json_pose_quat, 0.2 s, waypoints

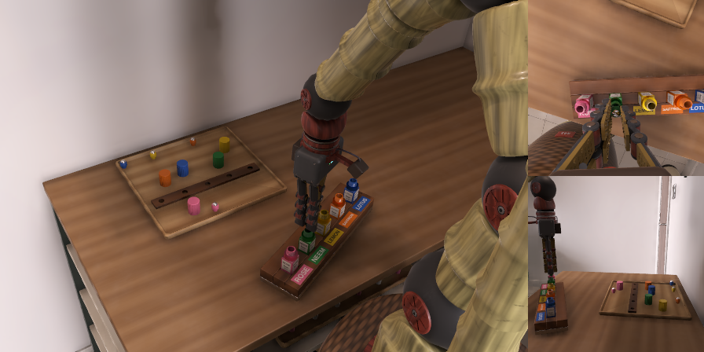R 358 -165 130, 1 0 -100, 7 -100 0, 14. Base. Camera -36 504 878, 47 -61 -65, -77 -63 4
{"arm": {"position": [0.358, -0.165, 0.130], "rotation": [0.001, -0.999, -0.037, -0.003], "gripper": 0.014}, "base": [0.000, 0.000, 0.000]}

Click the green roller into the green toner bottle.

{"arm": {"position": [0.357, -0.164, 0.130], "gripper": 0.009}}
